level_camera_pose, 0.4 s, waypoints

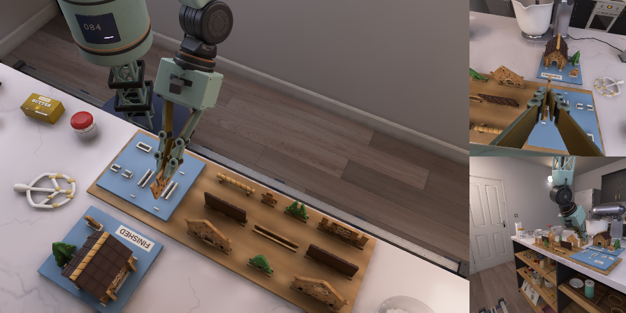R -162 766 474, -30 75 -59, -89 0 45, 7. Base. Camera 892, 0 84 55, 100 0 0
R460691369470575441411500545007 B500500500

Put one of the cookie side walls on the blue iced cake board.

R459700369468575442412500548008
